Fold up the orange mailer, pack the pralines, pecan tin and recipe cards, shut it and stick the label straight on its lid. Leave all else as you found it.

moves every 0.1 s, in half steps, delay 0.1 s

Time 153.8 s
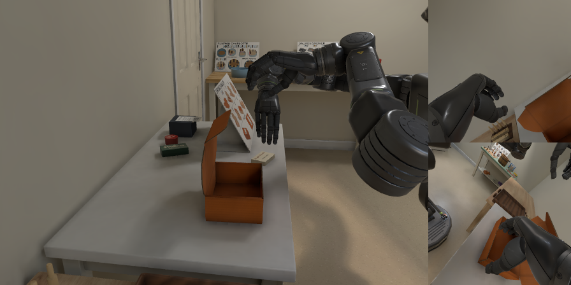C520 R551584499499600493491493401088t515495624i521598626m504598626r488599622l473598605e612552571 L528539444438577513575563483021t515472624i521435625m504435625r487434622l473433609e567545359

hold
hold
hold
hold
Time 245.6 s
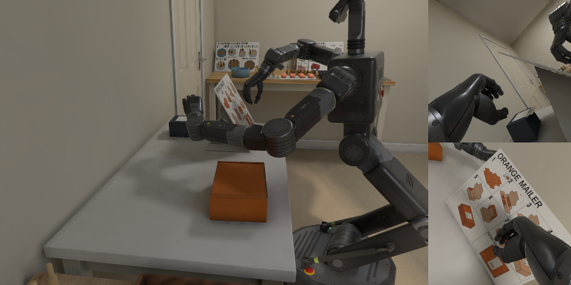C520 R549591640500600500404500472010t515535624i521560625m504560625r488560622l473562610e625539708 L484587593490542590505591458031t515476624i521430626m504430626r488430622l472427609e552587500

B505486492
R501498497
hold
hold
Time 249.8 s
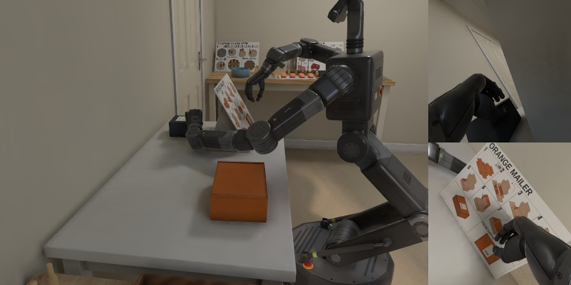C520 R551591647500600500403500474010t515535624i521560625m504560625r488560622l473562610e628539712 L482612632493542590503591458011t515468624i521442626m504442626r488439622l472437609e545601536

Lt500496500i500506500m500505500r500505500l500505500
Lt500496500m500504500r500505500l500505500
Lt500496500i500499500m500499500r500505500l500505500
L503498501t500496500r500505500l500505500
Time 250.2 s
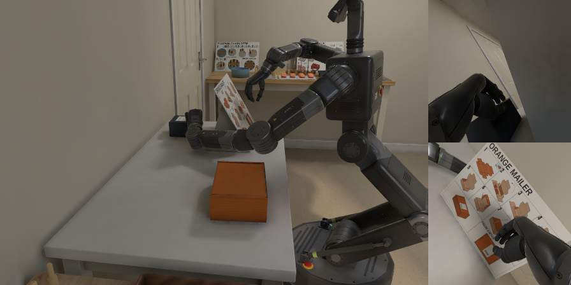C520 R551591647500600500403500474010t515535624i521560625m504560625r488560622l473562610e628539712 L482612631493542590503591458003t515464624i521446626m504446626r488446622l472443609e545601536

Lt500496500
Lt500496500r500501500
Lt500495500
Lt500496498i500503499m500501499r500502499l500501500
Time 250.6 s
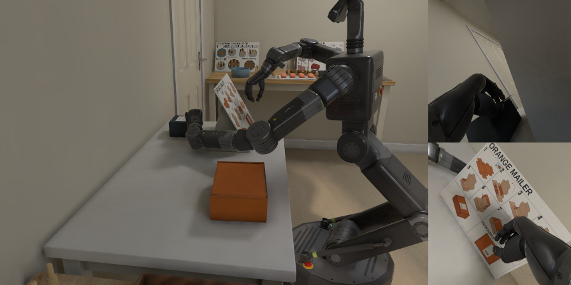C520 R551591647500600500403500474010t515535624i521560625m504560625r488560622l473562610e628539712 L482612631493542590503591458001t515460625i521444625m504444625r488447622l472447609e545601536

Lt501492497i500506498m500503499
Lt501488495i500509497m500504498r500504498
Lt501489496
L503496501502500499500
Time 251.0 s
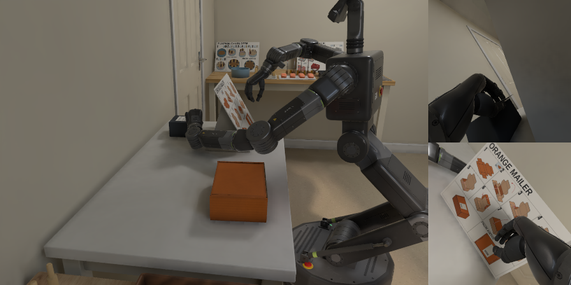C520 R551591647500600500403500474010t515535624i521560625m504560625r488560622l473562610e628539712 L482612632493542590503591458000t515458624i521446625m504445625r487448622l472448609e545601536

L502490499510500501500t501489496m500503499
L499480498520500502500
L496468500524500501500
L493458500524500501500i499508497
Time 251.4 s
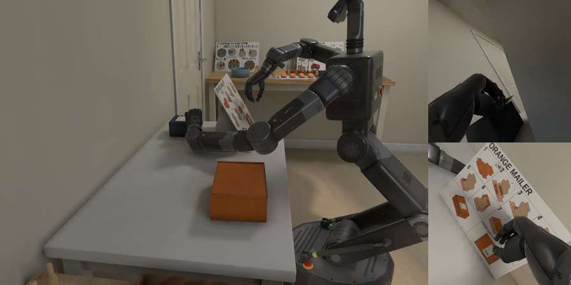C520 R551591647500600500403500474010t515535624i521560625m504560625r488560622l473562610e628539712 L481609632493533594502595467000t516457623i521446625m504447624r487449621l472448609e546602539

L493450500523500502500
L494446502520500502500
L492436503515500502500
L493428500513500501500
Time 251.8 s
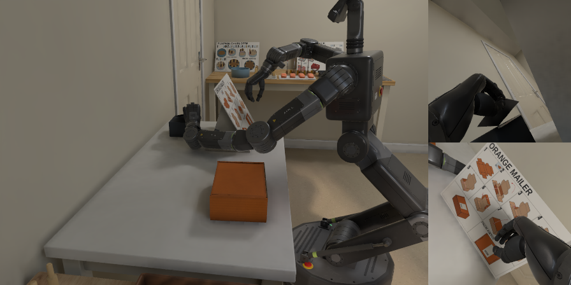C520 R551591647500600500403500474010t515535624i521560625m504560625r488560622l473562610e628539712 L479599632493520598502598480000t516457623i521446625m504447624r487449621l472448609e545602542

L494424483
L495426463
L497426443498500501500
L499434439496500500500
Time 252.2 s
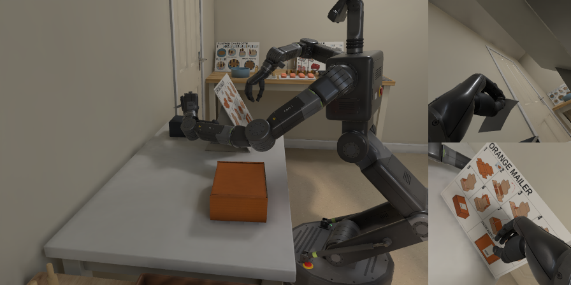C520 R551591647500600500403500474010t515535624i521560625m504560625r488560622l473562610e628539712 L478585626493517598501599483000t516457623i521446625m504447624r487449621l472448609e544598535

L501456457
L503480482
hold
hold
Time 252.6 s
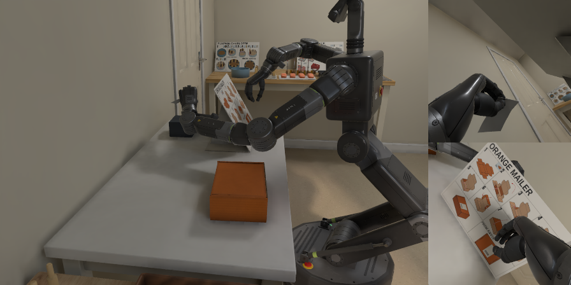C520 R551591647500600500403500474010t515535624i521560625m504560625r488560622l473562610e628539712 L477580620493519598501598481000t516457623i521446625m504447624r487449621l472448609e544596530

hold
L499482484
L494468468
L491456456
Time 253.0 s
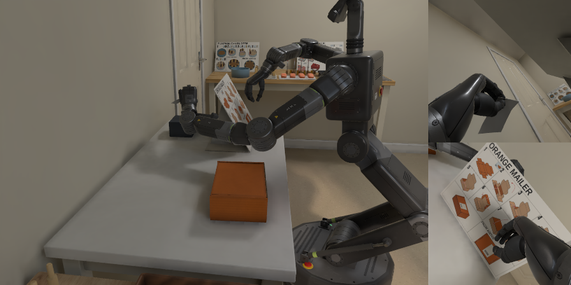C520 R551591647500600500403500474010t515535624i521560625m504560625r488560622l473562610e628539712 L477577618493519598501598481000t516457623i521446625m504447624r487449621l472448609e544594528

L491460460
L496472474
hold
hold
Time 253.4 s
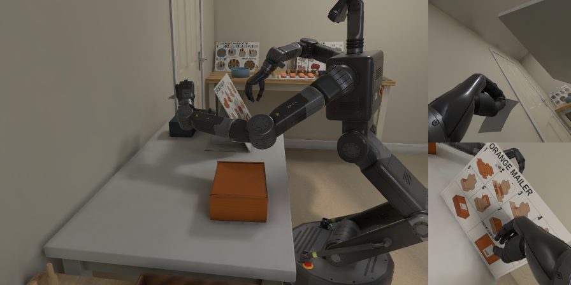C520 R551591646500600500403500474010t515535624i521560625m504560625r488560622l473562610e628539712 L475572612493519598501598481000t516457623i521446625m504447624r487449621l472448609e543591525

L503498501
Li499509496m500501500l500501500
hold
hold
